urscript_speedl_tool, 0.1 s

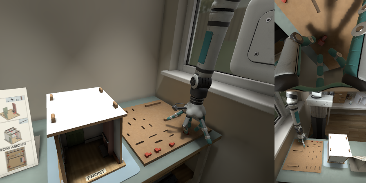R 291 417 582, 0 100 0, 78 0 62, 46, tips 0 -31 147, 112 -37 130, 19 25 146, -18 25 146, -113 -37 129. Base. Camera 469, 2 36 93, 100 -5 0

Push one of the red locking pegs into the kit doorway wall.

speedl(in_tool([-0.006, 0.000, 0.019, 0.00, -0.01, 0.13]), a=5)
rq_move(183)
set_thumb([0.000, 0.014, 0.000])
set_index([0.000, 0.000, 0.000])
set_middle([-0.017, -0.013, 0.003])
set_ring([0.016, -0.007, 0.001])
set_little([0.000, 0.000, 0.000])
set_base([0.000, 0.000, 0.00])
